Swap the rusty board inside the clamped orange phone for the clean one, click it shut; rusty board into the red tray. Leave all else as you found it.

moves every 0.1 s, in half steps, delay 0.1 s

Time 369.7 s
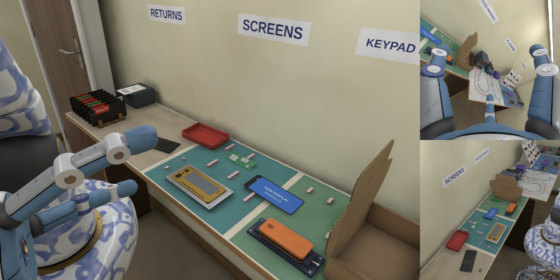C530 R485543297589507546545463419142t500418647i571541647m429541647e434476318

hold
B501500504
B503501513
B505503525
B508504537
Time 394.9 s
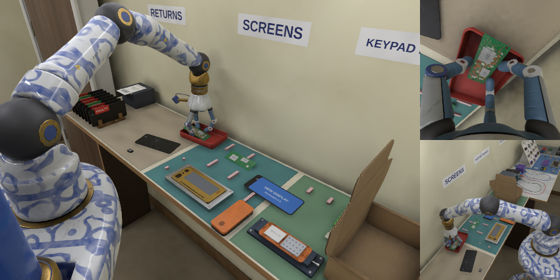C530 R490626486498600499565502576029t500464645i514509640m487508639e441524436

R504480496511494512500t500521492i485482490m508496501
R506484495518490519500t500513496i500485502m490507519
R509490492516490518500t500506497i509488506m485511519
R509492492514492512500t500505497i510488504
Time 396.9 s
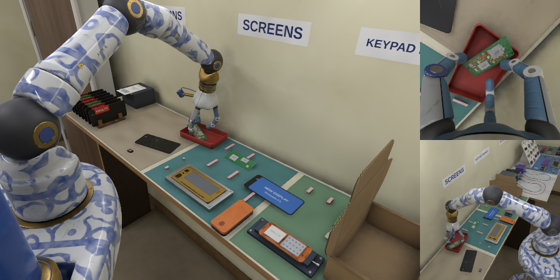C530 R491620484484598512558499581065t500442647i528517646m473515646e450518429

Rt500499499
Rt500506499
Rt500513500
Rt500516500
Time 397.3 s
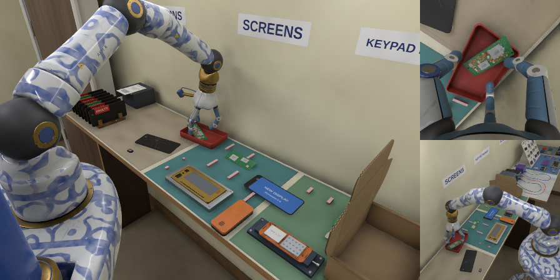C530 R491620484484598512558499581073t500439646i531519647m468518647e450518429

Rt500513500
Rt500512500
Rt500510498i487492496m513492496
Rt500501500i501500500m499500500
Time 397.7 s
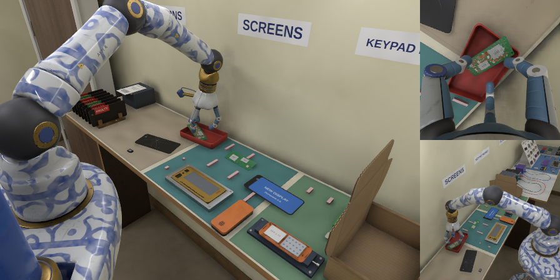C530 R491620484484598512558499581061t500457647i531519647m468518647e450518429

R500498500500504503500t500502501m497502501
R499498499497516503500
R499500499496530504500
R496500498494542505500t500501500
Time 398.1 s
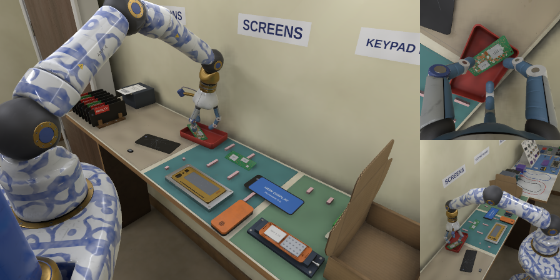C530 R491620484484598512563501578057t500462647i531518647m469518647e450518429

R496502498493546504500
R496506498493540504500
R496512498496532504500
R499518499497518503500
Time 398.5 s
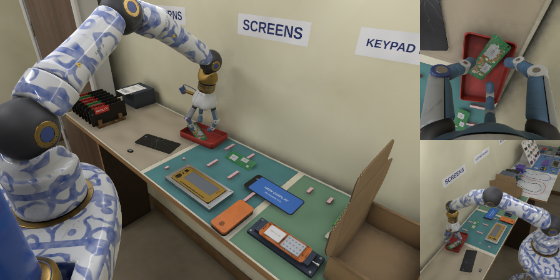C530 R490621484484598513584507554058t500463647i532518647m468519647e448518430

R500520500
R500516500
R500512500t500504500i497498500m503498500
Rt500510500i492496500m508495500
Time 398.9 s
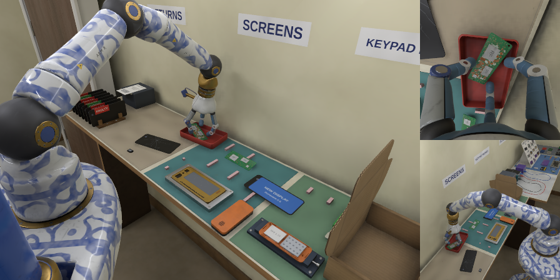C530 R490625484484598513588508547058t500463647i532518647m468519647e448521431

Rt500513500i490494500m511494500
Rt500503499i497498499m503498499
Rt500502499i498498499m502498499
hold
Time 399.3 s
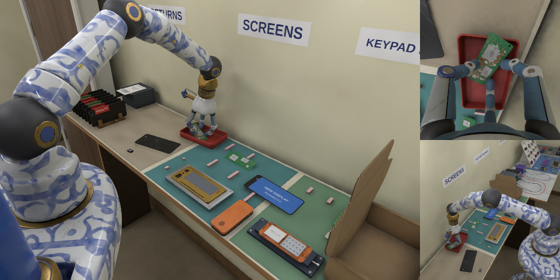C530 R490625484484598513588508547042t500471647i525515647m476515647e448521431

hold
hold
R500500500
R500498500
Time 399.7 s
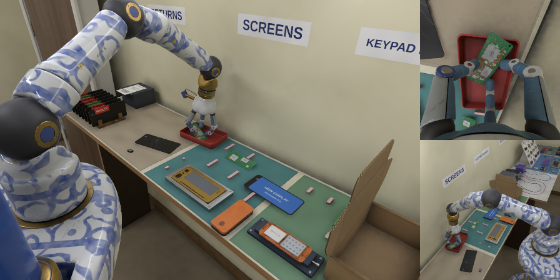C530 R490625484484598513588508547042t500471647i525515646m476515646e448521431

hold
R500498500
hold
R501498499
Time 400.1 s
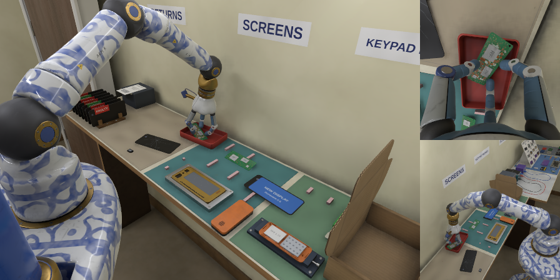C530 R490625484484598513588508547041t500471647i524515646m476515646e448521431

R501496499
R500488500e491496502
R499482501
R499480501
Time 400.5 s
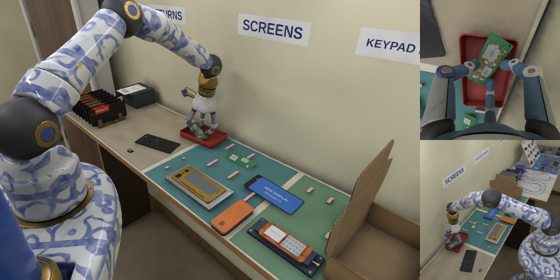C530 R490623483484598513588508548041t500471647i524515646m476515646e447520431

R500482500
R500488500
hold
hold
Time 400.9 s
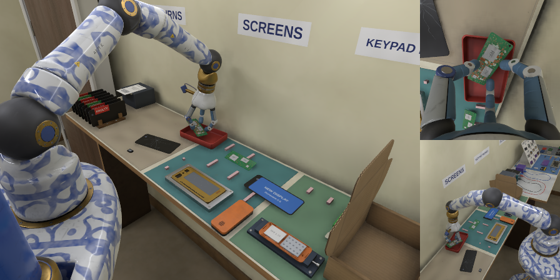C530 R490620484484598513588508547041t500471647i524515646m476515646e446518431

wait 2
R504500496497490494500
R509500495495478491500
R513498493491468487500
R517500492489462483500
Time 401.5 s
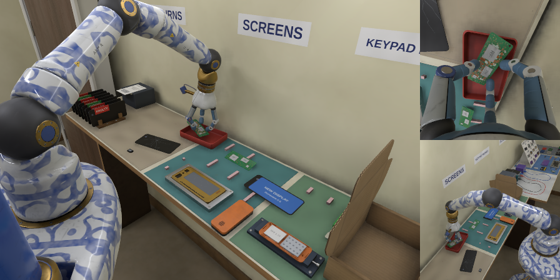C530 R491620483486599510584506554041t500471647i524515646m476515646e446519431

R516500491489460483500
R514502492489464485500
R510514496493478490500
R503526497
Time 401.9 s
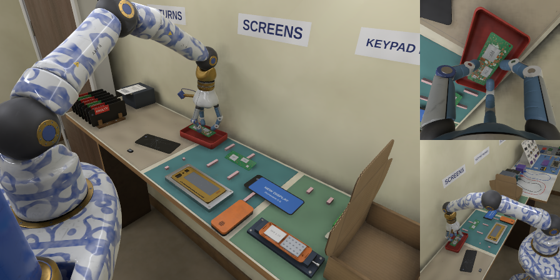C530 R495621481497600499565502576041t500471647i524515646m476515646e444520433

R500526497500498500500
R500520500
R500516500
R500514500
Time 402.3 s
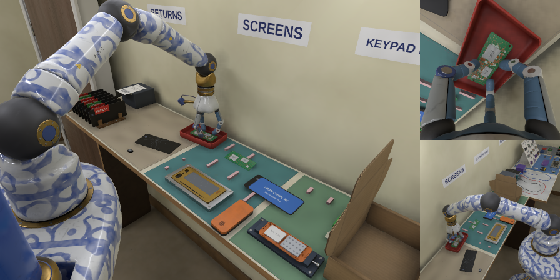C530 R496626480499600498562502578041t500471647i524515646m476515646e444523434

R500508500t500499499i502500500m499500499
Rt500495499i505503500m495502500
Rt500493500i507504501m493504501
Ri508504501m492504501
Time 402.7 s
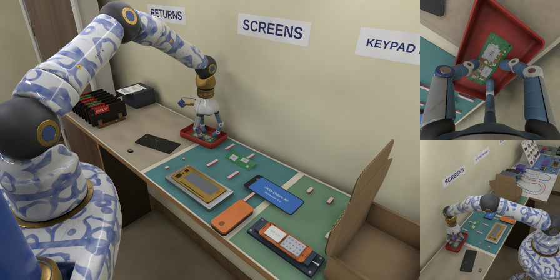C530 R496627480499600499562502578043t500469646i525515645m475515646e444524435

Ri507504501m493504501
Ri507503501m493504501
Rt500499500i506503501
Rm495503501
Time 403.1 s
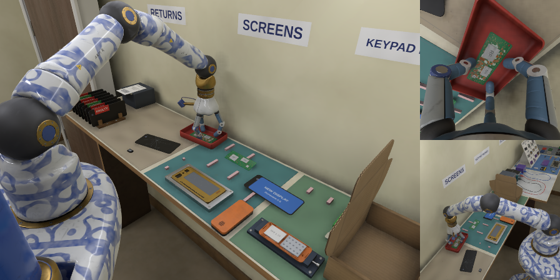C530 R496627480499600499562502578056t500464647i531518646m469518646e444524435

Rm496502501
Ri503502501
Ri503502502
Rm498501501
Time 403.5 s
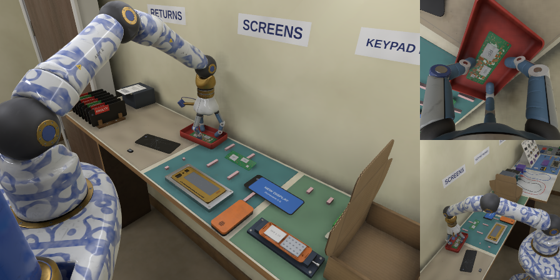C530 R496627480499600499562501578060t500463647i533519646m467519646e444524434

Ri502501501
Rt500499500i503502501
R500494500
R500478500
R500464500i500500499m501500500
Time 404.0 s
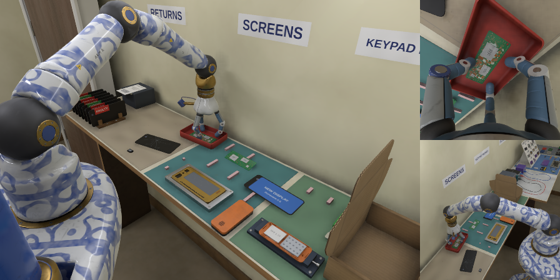C530 R496627480499600499562502578063t500462647i535520647m465520647e444524434

R499460499i498499499m502499499
R506454492501500499500
R516448479503500497500t500501500
R536448453507502493500t500503499i497498499m503498499
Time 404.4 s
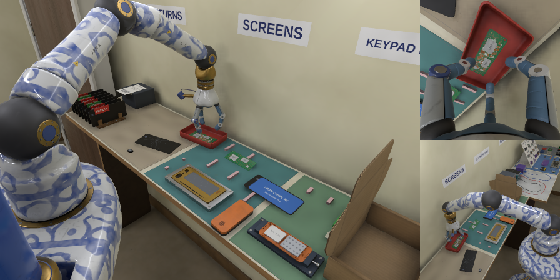C530 R496618480500600499562501578061t500462647i534520647m467520647e443518432

R557454429513506488500t500501500i499500500m500499500
R569468412512506489500t500503499i496498499m504498499
R573484405506506492500t500499500i499500500m500500501e526470460
R575504407497508500500e541498476
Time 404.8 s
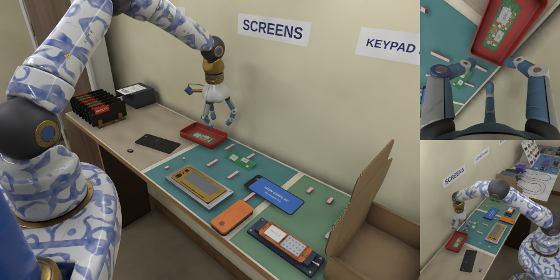C530 R507609466506600507564490576057t500464646i532519646m468518646e445506422

R572520410490508509500e559524487
R561536425490504512500
R545546445493502510500
R525546469494502505500
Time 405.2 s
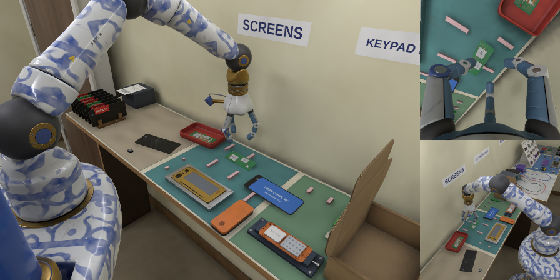C530 R523612447502600503568496573058t500463646i531519646m468519647e457509418

R510536488
R501520499
R499508499
hold
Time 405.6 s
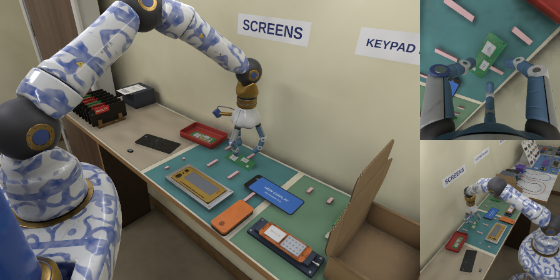C530 R526620443500600500569500573058t500463646i531519646m468519647e462515419

hold
hold
R499500496510502491500
R496504490518506481500
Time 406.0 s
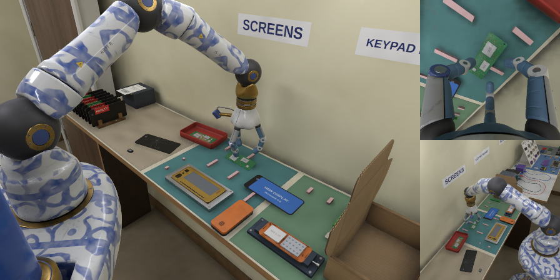C530 R526621443501600501569499573058t500463646i531519646m468519647e462515419

R495514488518506481500
R496524493513504485500
R497524497
R499518499
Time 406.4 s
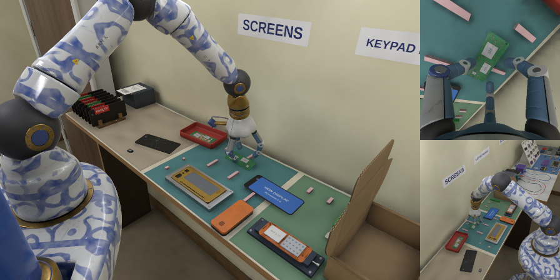C530 R526624441514598513570481569058t500463646i531519646m468519647e460508415

R499514499
R500512500
hold
hold
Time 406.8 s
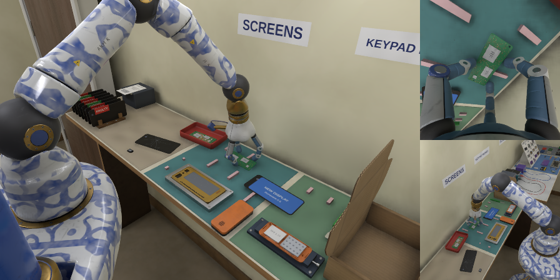C530 R526627441513598513570481569057t500464646i531519646m468519647e462509415

Rt500499501
Rt500501501i499499501m503498500
R500504500501500499500t500507501i494496501m508495500
Rt500511500i490494500m511494499
Rt500512500i490494500m505497500
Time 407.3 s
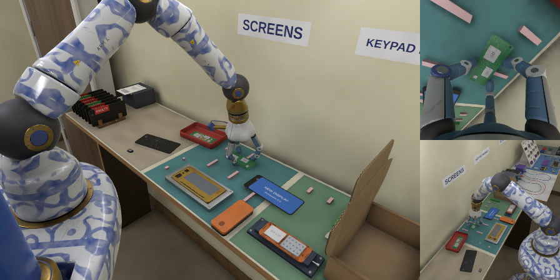C530 R525627441513598513570481569049t500467647i528517647m473516647e462509415

Rt500505500i495497500m505497500
Rt500501499i498498499m502498499
Rt500502499
Rt500502499
Ri499498499
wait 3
R499500501
hold
R500498500
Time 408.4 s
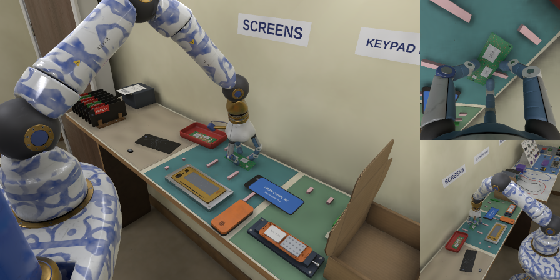C530 R525627441514598513570481569040t500471647i523515646m477515646e462509415

hold
R500498500
R500496500
R500494500
R500490500
R500482500
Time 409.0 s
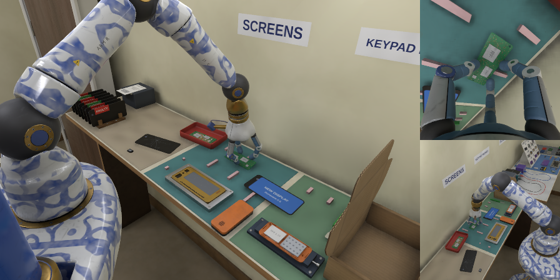C530 R526626441514598513570481569040t500471647i523515646m477514646e461509414

R501480501
R501482501
R500488500
hold
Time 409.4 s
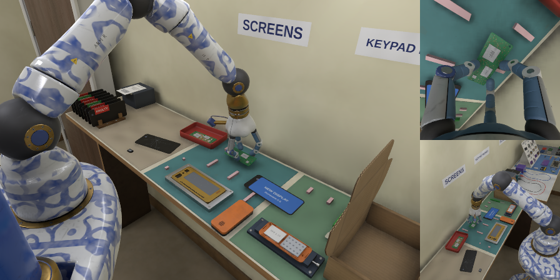C530 R526622441514598513570481569040t500471647i523515646m477514646e460507414

hold
hold
hold
R500480494
R504460483502500496500
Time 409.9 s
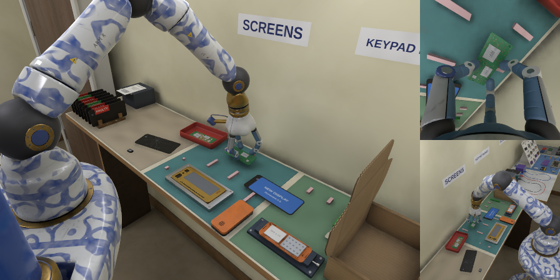C530 R526621441514598513570481569040t500471647i523515646m477514646e460507414

R509448454506500489500
R515446424509500481500
R518454399508502471500
R519466388507502464500
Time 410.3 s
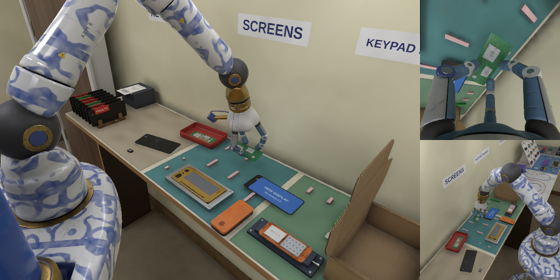C530 R528610429525595518567469567040t500471647i523515646m477514646e457497404

R519478388501502466500
R520486389494504473500
R522492391488504487500
R525494385484504504500
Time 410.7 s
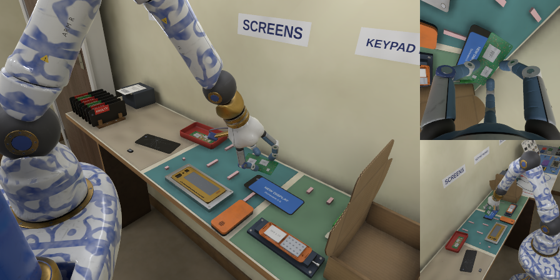C530 R533606407546587518560455566040t500471647i523515646m477514646e459487380

R528502385480502526500
R530508385478502544500
R530512388478502553500
R529522387482502557500
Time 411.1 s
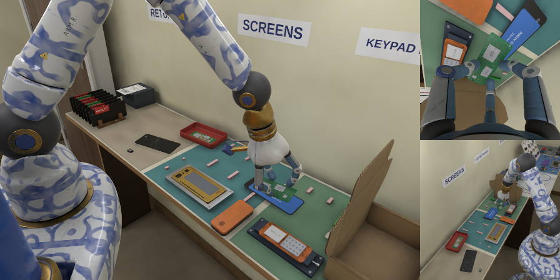C530 R539607379526596504567479571040t500471647i523515646m477514646e462490383

R522534403488502546500
R517546427495500529500
R509544456498500515500
R504538483
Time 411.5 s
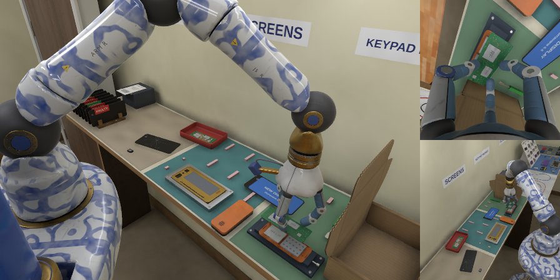C530 R543615359496600497570505571040t500471647i523515646m477514646e480506382

R500522497
hold
R500500500
hold
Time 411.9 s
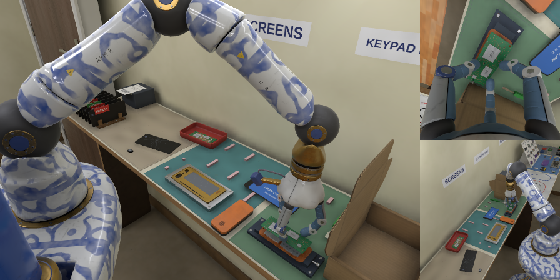C530 R544619358495600497570506571040t500471647i523515646m477514646e484510381

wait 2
R500506500
R499512499
R499514499501500499500
R500512500
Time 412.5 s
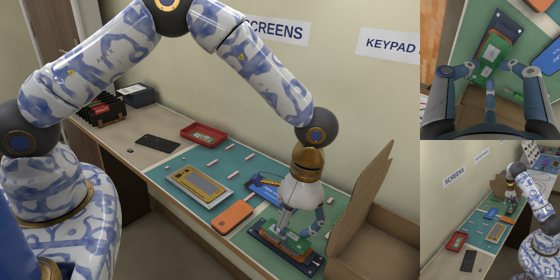C530 R544620358495600496570506571040t500471647i523515646m477514646e484511381

R500510500
R500508500
R500508500
R500508500
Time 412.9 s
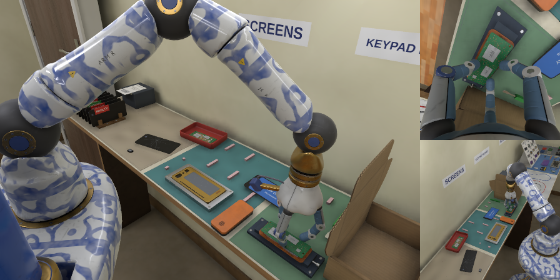C530 R544623358496600497570505571040t500471647i523515646m477514646e485512381

hold
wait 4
Rt500501499i500499500m500499500
Rt500497500i505502501m495502501
Rt500491500i510505501m490505501
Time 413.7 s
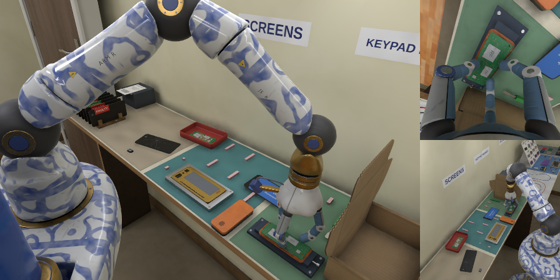C530 R544623358496600497570505571040t500470647i523514646m477514646e485512380

Rt500490500i511506500m489506500
Rt500491500i509505500m491505500
Rt500496500i506503500m493504500
Rt500499500i502501500m497501500
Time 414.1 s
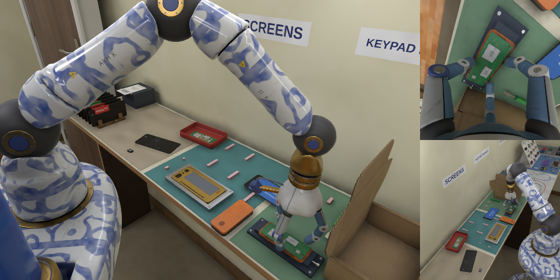C530 R544624358496600497570505571063t500460647i534520647m466520646e485512380

Rm499500500
Rt500501500m501499500
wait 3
R499486501
R497470503500498500500
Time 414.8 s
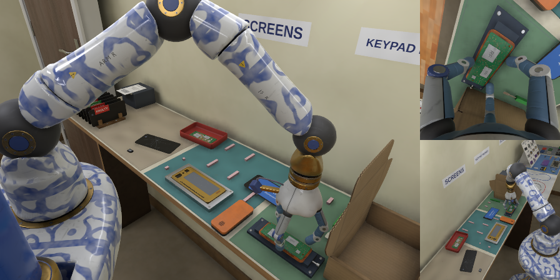C530 R543623358496600497570505571064t500460647i535521647m465520646e485512380

R488458508500488500500
R478454515500476500500
R466462523503460500500
R461472528503448500500t500497500i502501500m497502500
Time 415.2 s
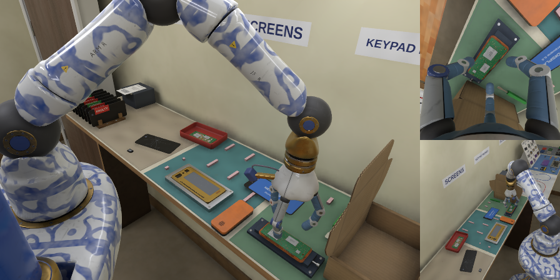C530 R540614361497600497560504580064t500460647i535521647m465520646e480505381

R462480527503444500500t500495500i504502500m496503500
R464488525503444500500
R466494523503444500500
R466496523503444500500
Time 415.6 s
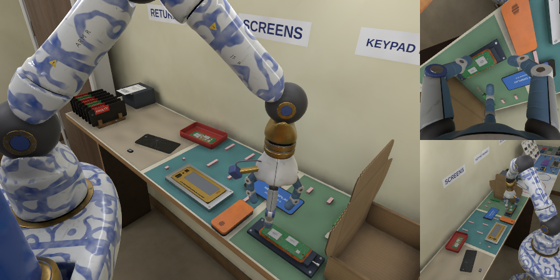C530 R531611366499600498521502598072t500456647i538522647m462522646e472497379

R466496523501444499500m499500500
R466498523501444499500
R466500523501444501500
R465504524501444501500
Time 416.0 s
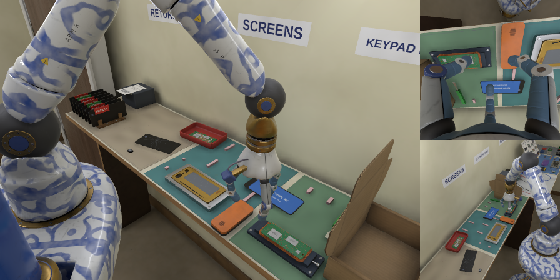C530 R524610371501600499477501597073t500455647i539522647m461522646e467492376

R462508527501444501500
R459514529501446501500
R461526528501456501500
R465534524500468500500
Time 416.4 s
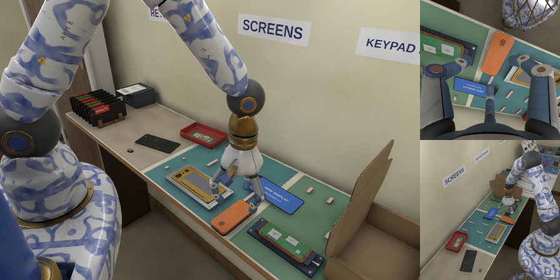C530 R515613377500600500439500579073t500455647i539522647m461522646e464489375

R478532515500482500500
R491526505
R497516500
R500504500
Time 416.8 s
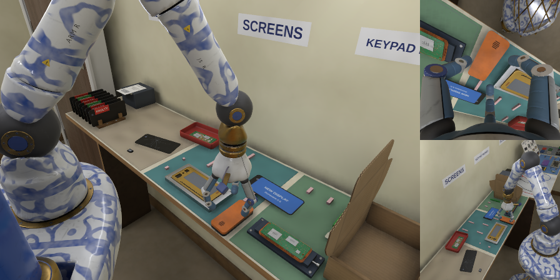C530 R511620380500600500430500572073t500455647i539522647m461522646e466490376

hold
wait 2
R500514500
R499528501
R499532501
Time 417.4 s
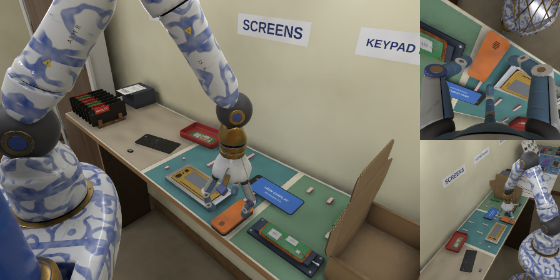C530 R511621380500600500430500572073t500455647i539522647m461522646e467491376

R497530500
R499524499
R500516500
R500508500
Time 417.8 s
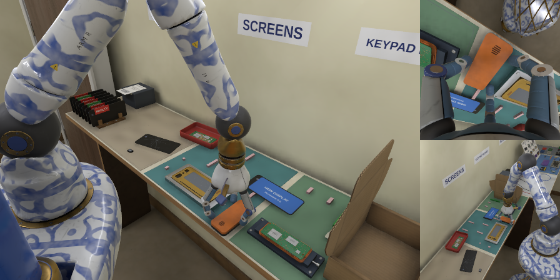C530 R511628380500600500430500572073t500455647i539522647m461522646e471495377

hold
hold
Rt500503500i498499500m502499500
Rt500508500i493496500m507496500
Rt500512500i490494500m510494500
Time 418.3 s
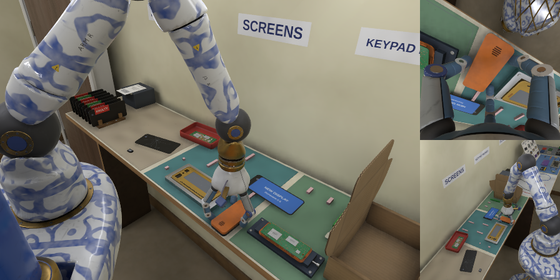C530 R511628380500600500431500572073t500456647i539522646m461522646e472496376

Rt500500499i490494500m510494500
Rt500503499i497497499m501499500
Rt500507498i495496498m503497499
Ri498497499
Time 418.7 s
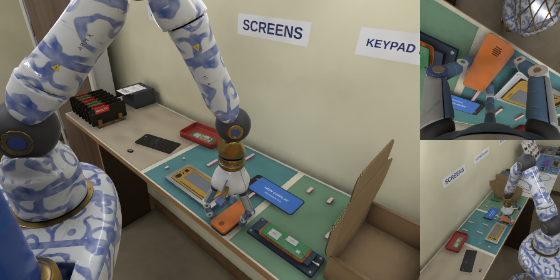C530 R511628380500600500431500572064t500458647i533520647m466520647e472495376

Rt500509498i497496499m504495499
Rt500508499i495496499m505496499
hold
hold
R500490500
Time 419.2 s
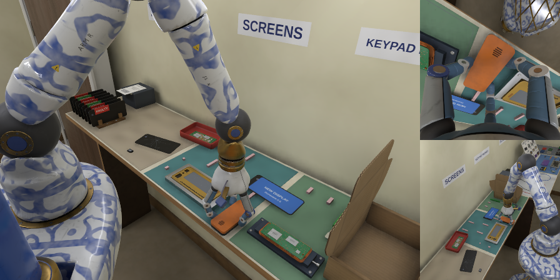C530 R511628380500600500431500572062t500460647i532521646m467521646e472496376

R500480500
R500476500
R500478500
R500486500
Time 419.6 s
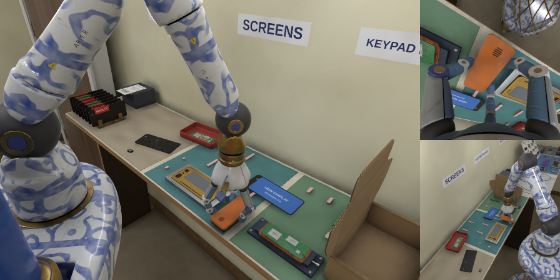C530 R511625380500600500431500572062t500460647i532521646m468521646e470494376

hold
hold
Ri496494499m504495499
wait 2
R506482497500506500500
R513466491500514500500i496496499
